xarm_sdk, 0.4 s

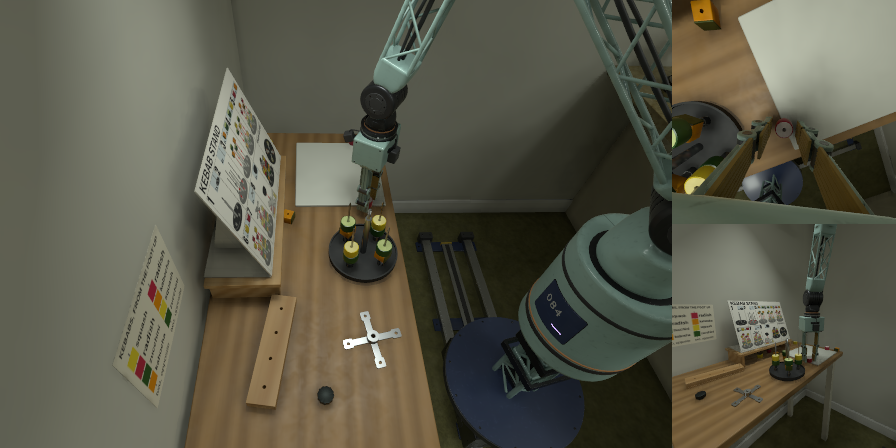R 482 -450 39, 0 0 -100, -68 -73 0, 47. Base. Camera 821 286 874, -20 -61 -77, -96 26 5
arm.set_servo_cartesian([482.4, -449.8, 38.6, -179.9, -0.1, -42.8])
arm.set_gripper_position(229)
base.move(0.0, 0.0, 0.0)

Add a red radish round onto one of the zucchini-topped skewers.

arm.set_servo_cartesian([482.3, -449.7, 38.5, -179.9, -0.1, -42.8])
arm.set_gripper_position(0)
base.move(0.1, 0.1, 0.0)
